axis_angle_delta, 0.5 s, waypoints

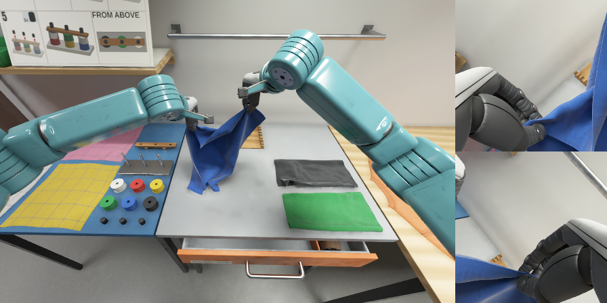R 625 -61 1023, 20 5 -98, 95 24 20, 0, tips 15 42 122, 21 55 124, 4 56 124. L 621 107 960, 20 0 -98, -98 1 -20, 0, tips 16 -42 122, 20 -57 124, 4 -55 124. Base. Head 0 45. Camera 179 0 1293, 71 0 -71, 0 -100 0

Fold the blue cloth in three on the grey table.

right position: 0.6 0.2 1.4; rotation: -0.01 -0.73 -0.68 2.1; thumb: 0.1 0.9 -0.4; index: -0.1 -0.8 -0.3; middle: 0.0 -0.2 0.0
left position: 0.6 0.2 1.2; rotation: 0.00 -1.00 0.00 1.5; gripper: 0.1; thumb: 0.1 -0.9 -0.3; index: 0.0 0.8 -0.3; middle: 0.0 0.2 -0.1
base: 0.0 0.0 0.0
head: 0.1 0.0
